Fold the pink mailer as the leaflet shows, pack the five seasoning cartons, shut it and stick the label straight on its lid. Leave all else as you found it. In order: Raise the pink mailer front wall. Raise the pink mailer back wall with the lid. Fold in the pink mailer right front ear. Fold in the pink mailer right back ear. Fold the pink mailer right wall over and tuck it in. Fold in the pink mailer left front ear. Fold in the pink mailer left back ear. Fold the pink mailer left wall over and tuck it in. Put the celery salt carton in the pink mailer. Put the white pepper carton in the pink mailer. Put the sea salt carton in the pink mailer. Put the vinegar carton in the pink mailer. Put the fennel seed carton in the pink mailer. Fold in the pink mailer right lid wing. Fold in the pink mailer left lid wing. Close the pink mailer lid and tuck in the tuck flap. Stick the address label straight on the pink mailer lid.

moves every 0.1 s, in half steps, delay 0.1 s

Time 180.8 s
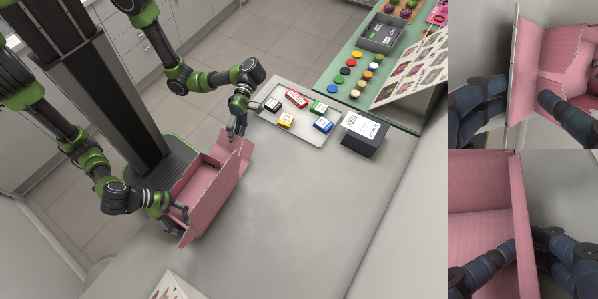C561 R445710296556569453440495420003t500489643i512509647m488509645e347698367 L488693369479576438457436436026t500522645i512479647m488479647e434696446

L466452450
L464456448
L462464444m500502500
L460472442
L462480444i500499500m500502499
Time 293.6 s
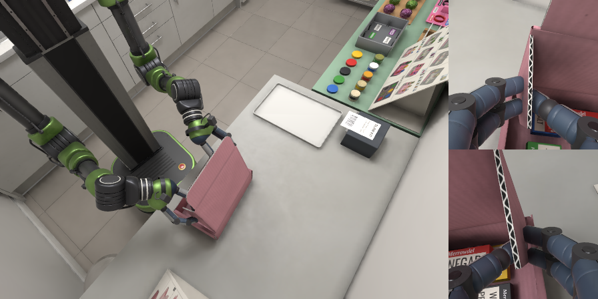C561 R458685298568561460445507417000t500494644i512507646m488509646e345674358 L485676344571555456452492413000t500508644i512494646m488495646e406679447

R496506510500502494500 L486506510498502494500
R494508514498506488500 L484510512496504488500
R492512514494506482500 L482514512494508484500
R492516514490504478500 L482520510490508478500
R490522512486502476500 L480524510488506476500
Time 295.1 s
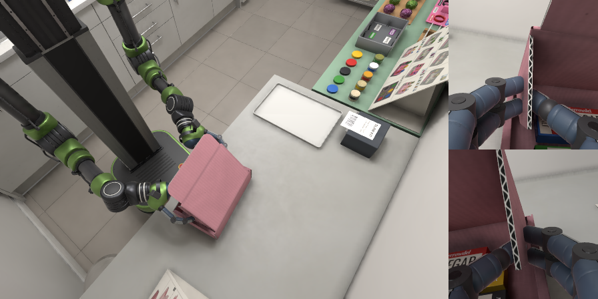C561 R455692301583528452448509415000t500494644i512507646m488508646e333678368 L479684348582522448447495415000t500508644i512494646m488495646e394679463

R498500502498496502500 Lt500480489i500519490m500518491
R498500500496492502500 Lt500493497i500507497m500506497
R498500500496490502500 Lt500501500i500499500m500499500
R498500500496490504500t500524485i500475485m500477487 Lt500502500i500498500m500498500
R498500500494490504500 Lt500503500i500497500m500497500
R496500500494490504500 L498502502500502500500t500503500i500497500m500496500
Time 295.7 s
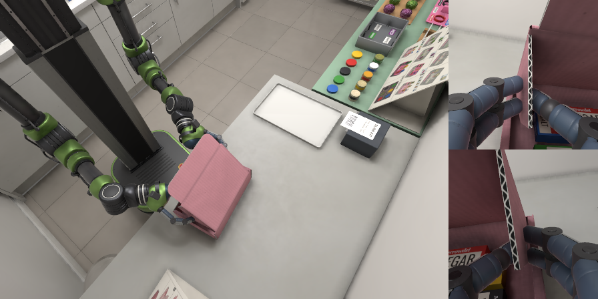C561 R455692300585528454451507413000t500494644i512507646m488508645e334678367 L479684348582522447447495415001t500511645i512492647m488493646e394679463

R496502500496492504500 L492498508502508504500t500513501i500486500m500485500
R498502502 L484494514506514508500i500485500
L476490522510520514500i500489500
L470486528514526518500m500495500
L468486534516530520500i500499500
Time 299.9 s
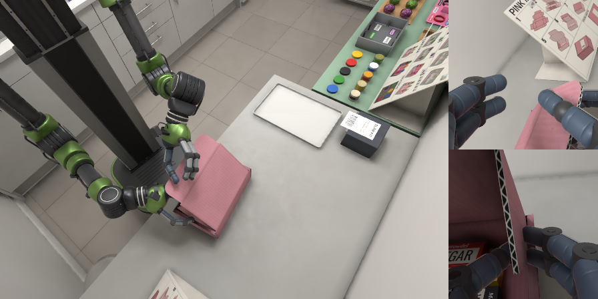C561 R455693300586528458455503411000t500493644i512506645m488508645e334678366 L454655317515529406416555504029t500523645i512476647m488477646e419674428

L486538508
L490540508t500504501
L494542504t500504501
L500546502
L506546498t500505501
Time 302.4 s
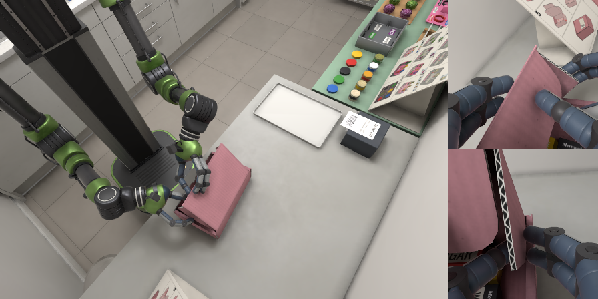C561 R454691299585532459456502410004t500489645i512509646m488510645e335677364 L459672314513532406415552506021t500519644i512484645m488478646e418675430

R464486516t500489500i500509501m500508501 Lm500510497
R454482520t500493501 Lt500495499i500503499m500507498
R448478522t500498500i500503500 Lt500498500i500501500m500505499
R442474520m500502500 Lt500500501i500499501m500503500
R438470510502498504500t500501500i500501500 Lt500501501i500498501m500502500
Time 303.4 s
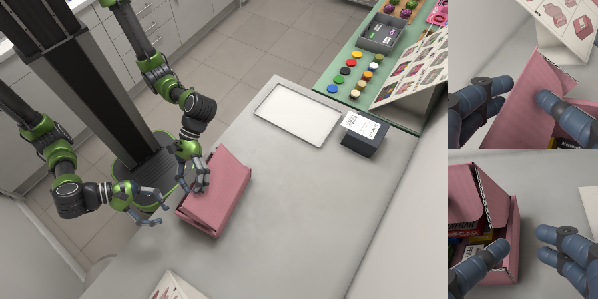C561 R433681298578555468458507410024t500479645i512519647m488520646e329678367 L459672314513531406415552505024t500521645i512482646m488477647e418675430

R556478428552498574500 L482528510486496476500
R584476434546496568500 L478534514484496470500m500503499
R588476446538496556500 L478540516482498468500i500499500
R570480464528498540500 L480540514482498468500
R540488480516500522500 L482534512484500474500i500501500
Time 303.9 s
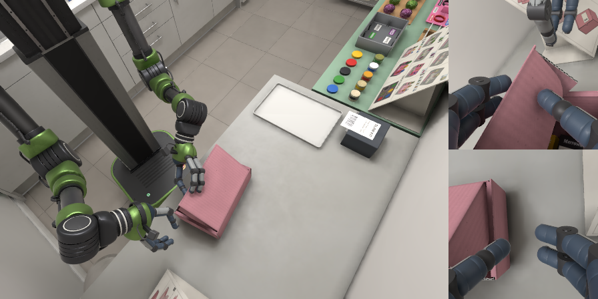C561 R445678285541591495454516413024t500479645i512519647m488520646e357660335 L456678316520519404426567498027t500522646i512480646m488475647e411678438

R516492494 L486526510488500480500t500498500m500506499
L490514508494500488500t500497499i500503499m500508498
Lm500506499
L498502504t500498499i500501500
hold
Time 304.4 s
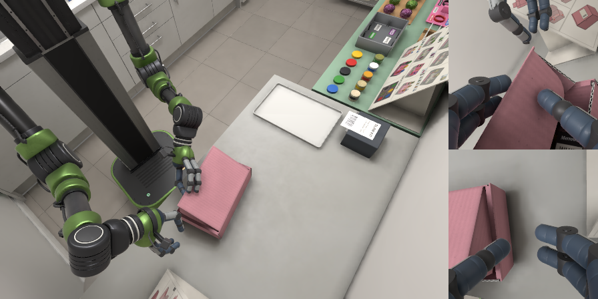C561 R449677283535594500453518413024t500479645i512519647m488520646e364652329 L453682317521510403434575494027t500522645i512481646m488475647e407679443

hold
L496506504496498494500t500497499i500502499m500507498
L494514506494498488500
L492522506490498482500
L492526506490500480500t500496499i500502499m500509497
L492526506490500480500t500495499i500503499
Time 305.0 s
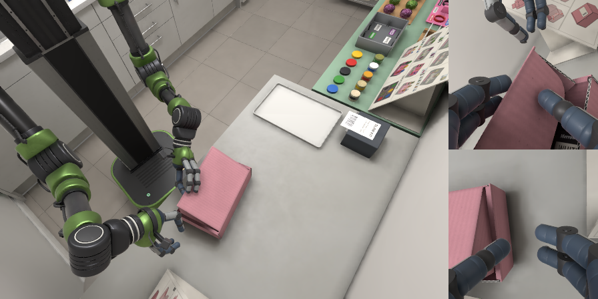C561 R449677283535594500453517413024t500479645i512519647m488520646e364652330 L453684317522506403438578491027t500523645i512481646m488475647e405679445

L492524506490500482500m500509497
L494518506492500486500t500494498i500504499m500509497
L496512504
Lt500495499i500503500m500508498
L498502504498498498500i500502500m500509498
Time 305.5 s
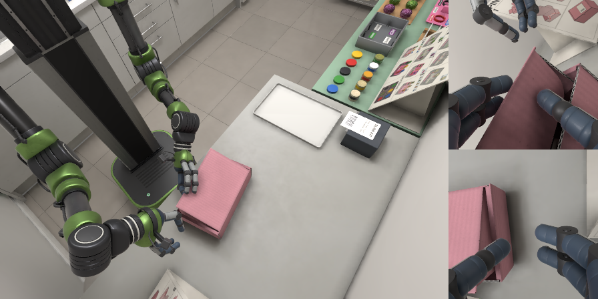C561 R449677283535594500453517413024t500479645i512519647m488520646e364652330 L451688318522498402448584487025t500521645i512482646m488476647e403679448

hold
L500500502t500497499m500507498
L500500502t500498500i500501500m500506499
Lt500499500i500500499m500505499
L500500502504500506500i500500499m500503499
L498498502508500518500t500500499i500501500m500500499
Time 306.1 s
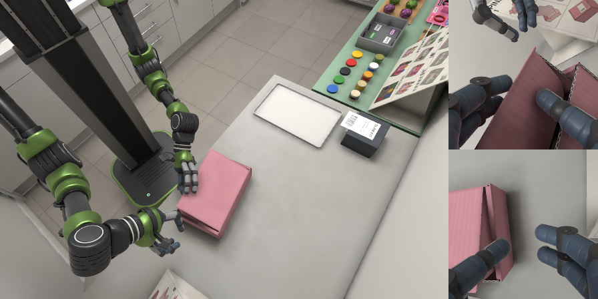C561 R449677283535594500453517413024t500479645i512519647m488520646e364652329 L451688318522497403448584486025t500521645i512482646m488476647e403679449

L498494502516498532500t500502500i500499501m500499500
L498490504522498544500t500503500i500497501m500498500
L498490504528498552500t500504500i500496500m500498500
L496492504530498556500t500508500i500490500m500495499
L492500504530498554500t500511500i500489499m500493498
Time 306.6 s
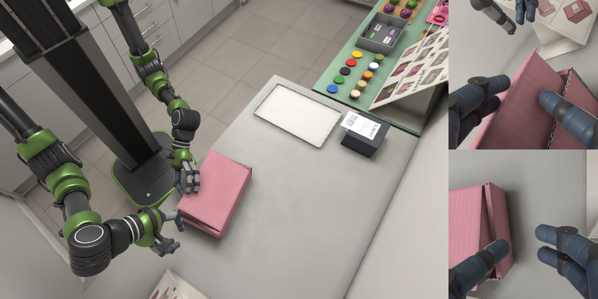C561 R449677283535594500453517413024t500479645i512519647m488520646e364652329 L451688318521517404427568496034t500525645i512478647m488470648e406679444

L486512506526498546500t500508500i500491500
L486520508520500536500t500503501
L488522508512500524500
L492520506506500514500m500503499
L496520504
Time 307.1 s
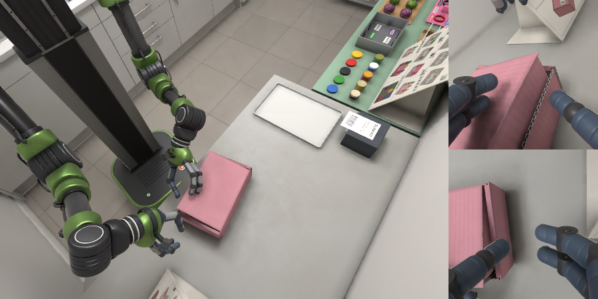C561 R449677283535594500453517413024t500479645i512519647m488520646e364652330 L449691319515536408411546504051t500533646i512468647m488462646e409678441

L496520504m500505500
L496522504m500506500
L496518504m500506500
L496516502m500507500
Lm500507500
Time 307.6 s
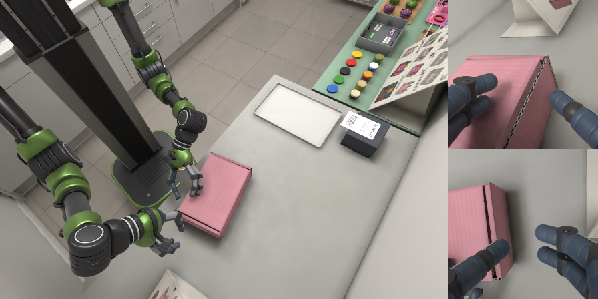C561 R449677283535594500453517413024t500479645i512519647m488520646e364652330 L448695320514537408410544504050t500533646i512468647m488463646e409678441

L498506502m500507500
Lm500507500
Lm500507499
Lm500507499
hold
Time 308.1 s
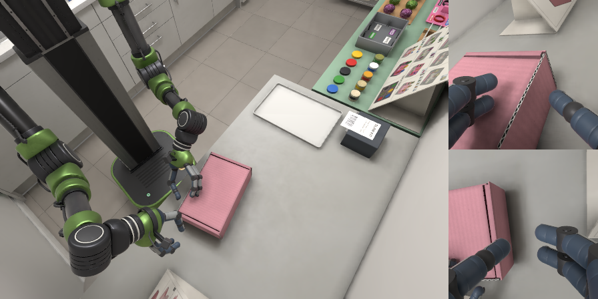C561 R449677283535594500453517413024t500479645i512519647m488520646e364652330 L448697320514537408410544504049t500533646i512468647m488466647e408678442

hold
hold
L498478506t500494500i500505500m500508500
L498454510t500489500i500511500m500513500
L498426514t500495499i500504500m500502500
L496410516t500490497i500508498m500505498
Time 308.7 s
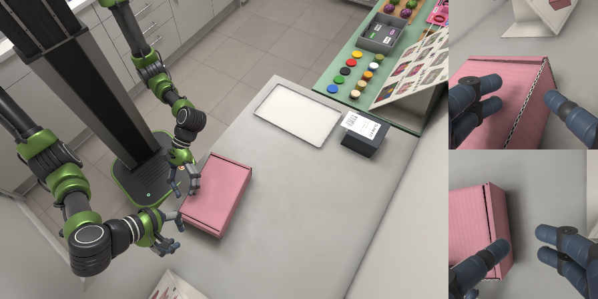C561 R449677283535594500453517413024t500479645i512519647m488520646e364652330 L448691321514538408410544504033t500525646i512475647m488476647e408679442

L496414516t500497500i500503500m500503500
L502430516t500497500i500503500m500504500
L528454524502498496500t500494498i500505499m500506499
L558470536504496490500t500499500i500501500m500501500
L596478554510494482500t500502501
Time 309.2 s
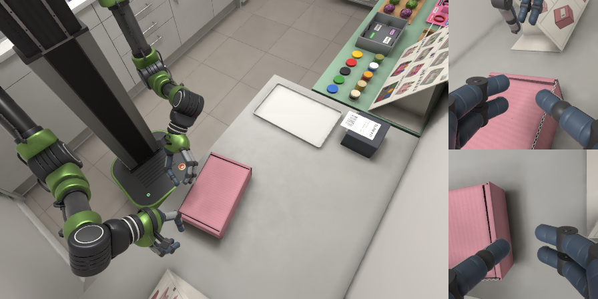C561 R449677283535594500453517413024t500479645i512519647m488520646e364652330 L450678324515538409411545504021t500519644i512480646m488480646e409678441

L622480568514492476500
L638482578516490470500
L642488582516488468500
L644494582518488468500
L644500582518486468500
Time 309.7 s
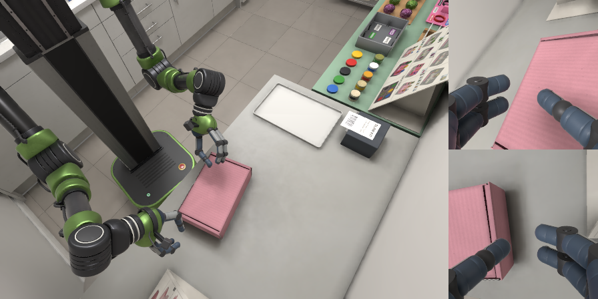C561 R449677283535594500453517413024t500479645i512519647m488520646e364652330 L477675339528543414420560504025t500522645i512479646m488479646e416677439

L644504580518486468500
L644510580518486468500
L644512580518488468500
L644514582518488466500
L644516582518488466500
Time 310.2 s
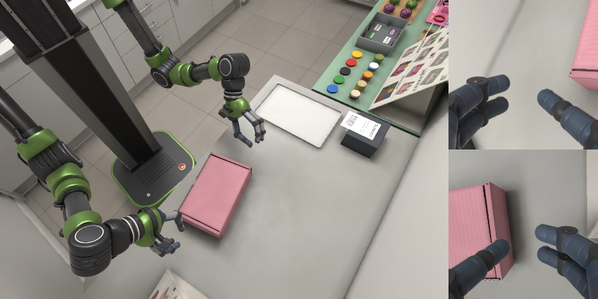C561 R449677283535594500453517413024t500479645i512519647m488520646e364652330 L508676357545545423436576507025t500522645i512479646m488479646e426675438

L644516582518486466500
L644518580518486468500
L642522580518486468500
L642528578518488468500
L640536578520488466500
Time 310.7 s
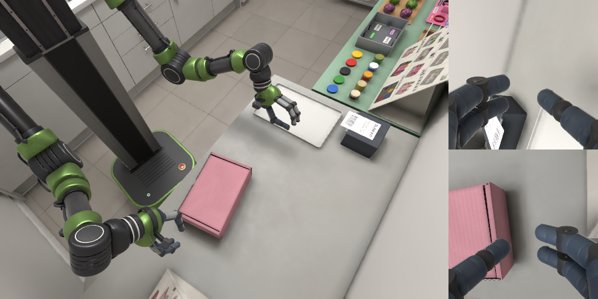C561 R449677283535594500453517413024t500479645i512519647m488520646e364652330 L539680374561541433454588512026t500522645i512479646m488479646e436671439

L640540578518488468500
L634544576516488470500
L614538566512490478500
L588530552508494486500
L552518530
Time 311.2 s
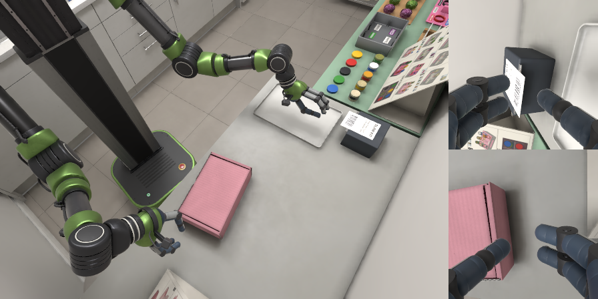C561 R449677283535594500453517413024t500479645i512519647m488520646e364652330 L570689391574534442472594520026t500522645i512479646m488479646e450664441

L524508516
hold
hold
hold
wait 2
L506502496t500499500
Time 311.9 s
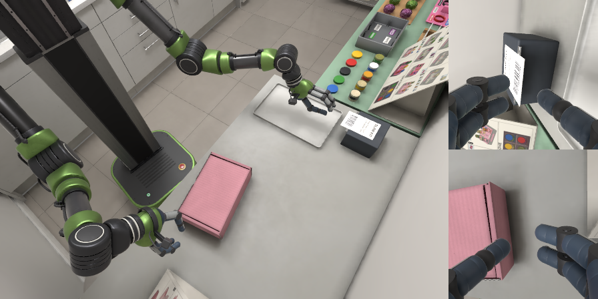C561 R449677283535594500453517413024t500479645i512519647m488520646e364652330 L573691393575534443473594520026t500522645i512479646m488479646e452663442

L516506494t500495498i500503499m500503499
L528512492t500499499i500500501m500500501
L536516490t500495498i500504499m500504499
L540518488t500492497i500507498m500507498
L542516486t500500501i500502500m500502500
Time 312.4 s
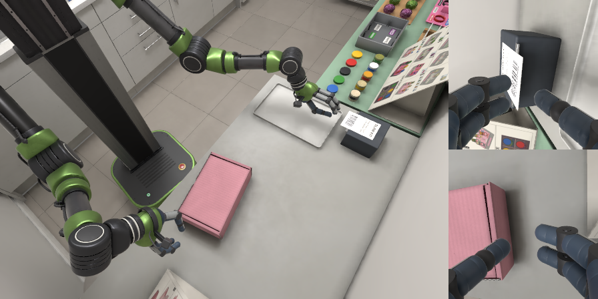C561 R449677283535594500453517413024t500479645i512519647m488520646e364652330 L578693391575534443473594520019t500518644i512482646m488482646e456660441

L542514482t500501501i500501500m500501500
L540508480t500505502i500497501m500497501
L532502480i500498501m500498501
L522498482t500502501
L512498488
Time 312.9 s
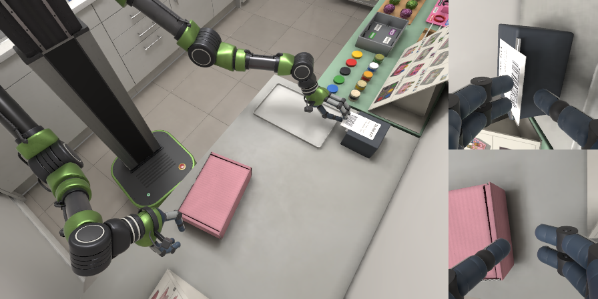C561 R449677283535594500453517413024t500479645i512519647m488520646e364652330 L587696387575534443473594520020t500519645i512482646m488482646e466650438

hold
hold
hold
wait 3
L494496500
hold
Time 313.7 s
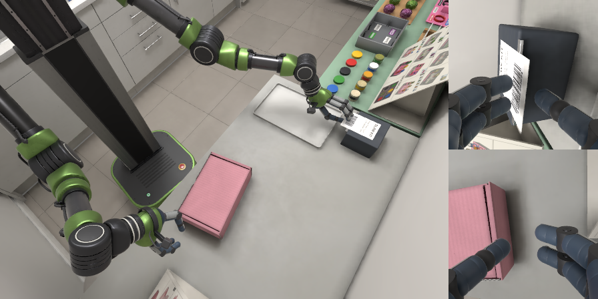C561 R449677283535594500453517413024t500479645i512519647m488520646e364652330 L589696386575534443473594520021t500520645i512482647m488482647e469647436

hold
hold
Rt500495500i500505500m500504500 Lt500496500i500504500m500504500
Rt500487500i500513500m500513500 Li500505500m500505500
Rt500479500i500521500m500520500 L498496500t500495500i500505500m500505500
Rt500475500i500525500m500525500 Lt500495500i500505500m500505500
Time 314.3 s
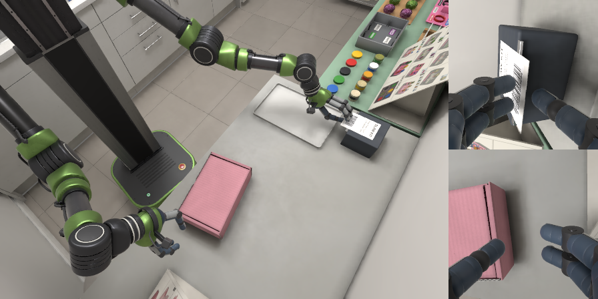C561 R449677283535594500453517413039t500471646i512527647m488527647e364652330 L589696386575534443473594520014t500516645i512485647m488485647e468648436

Rt500474500i500527500m500527500 Lt500495500i500505500m500505500
Rt500473500i500527500m500527500 Lt500495500i500505500m500505500
Rt500476500i500527499m500523500 Lt500495500i500505500m500505500
Rt500485500 Lt500495500i500505500m500505500
Rt500491499m500510499 Lt500497500i500502500m500502500
